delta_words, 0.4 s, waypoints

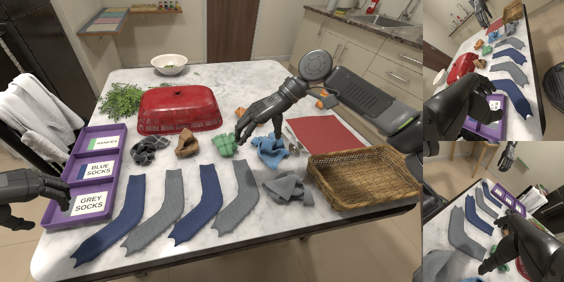R 147 375 394, 0 100 -1, -98 0 -19, 96, tips 15 -12 123, 21 106 124, 4 106 125, -13 107 122, -28 104 102. L -337 384 168, 0 100 1, -74 0 -68, 45, tips 15 -17 125, 21 -77 125, 4 -77 125, -12 -77 122, -28 -79 109. Base. Head -13 40. Camera 576, 1 70 71, 100 -2 0

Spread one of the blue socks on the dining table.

R left 2 up 1 near 2 tipaway 0 L left 2 near 2 tipaway 0 close 1t500499500i500500500m500500500r500500500 B508491500
